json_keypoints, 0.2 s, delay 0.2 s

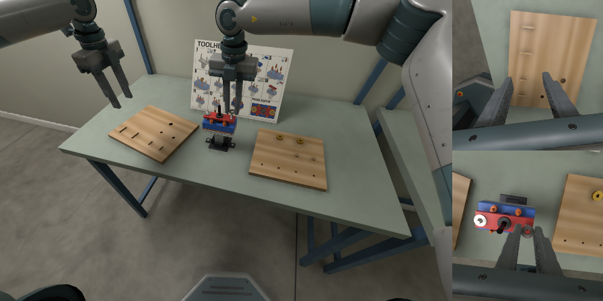R 635 1 1030, -1 -1 -100, -24 -97 1, 22. L 656 374 1046, 0 0 -100, 97 -24 0, 52. Base. Head 2 49. Camera 135 6 1400, 65 2 -76, 3 -100 0
{"right": {"points": [635.7, 1.6, 1149.7, 639.8, 21.0, 1029.5, 629.7, -19.8, 1029.9]}, "left": {"points": [655.9, 374.3, 1166.1, 690.6, 365.2, 1046.0, 620.6, 382.6, 1046.1]}, "base": [0.0, 0.0, 0.000], "head": [0.033, 0.855]}

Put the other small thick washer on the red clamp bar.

{"right": {"points": [635.6, 2.6, 1149.9, 637.5, 12.0, 1029.8, 632.8, -7.5, 1029.9]}, "left": {"points": [655.8, 373.4, 1166.4, 690.6, 364.3, 1046.4, 620.6, 381.7, 1046.5]}}
